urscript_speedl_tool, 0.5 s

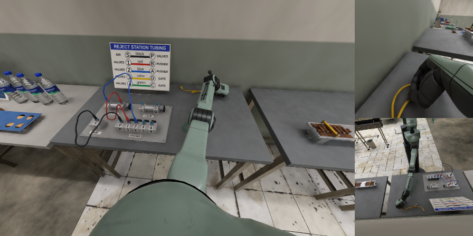R 336 578 798, 3 85 53, 100 0 -6, 0, tips 23 43 130, 25 61 131, 8 52 80, -14 50 72. Base. Head -15 48. Camera 577, 0 74 67, 100 0 0

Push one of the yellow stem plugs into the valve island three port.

speedl(in_tool([0.020, 0.000, -0.035, 0.00, 0.00, 0.00]), a=5)
rq_move(254)
set_thumb([0.000, 0.002, -0.002])
set_index([0.000, 0.000, 0.000])
set_middle([0.000, 0.002, -0.006])
set_ring([0.000, 0.002, -0.006])
set_base([0.000, 0.000, 0.000])
set_head([0.00, 0.00])
